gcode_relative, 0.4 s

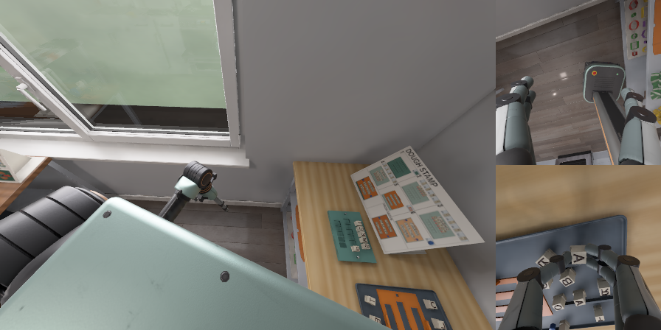R 49 -738 45, 0 0 -100, -99 -17 0, 18, tips 0 -17 145, 12 18 146, -12 18 146. L 321 289 154, 0 0 -100, 0 -100 0, 126, tips 0 75 145, 12 -74 147, -12 -74 147. Base. Camera 118 26 844, 54 23 -81, 39 -92 0

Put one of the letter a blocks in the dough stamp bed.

T1 G91 G1 X45.7 Y13.1 Z40.9 A-0.2 B0.1 C6.8 S2.6
T1 M100 (thumb) 0.0 0.2 -0.5
T1 M100 (middle) 0.0 -1.3 -0.2
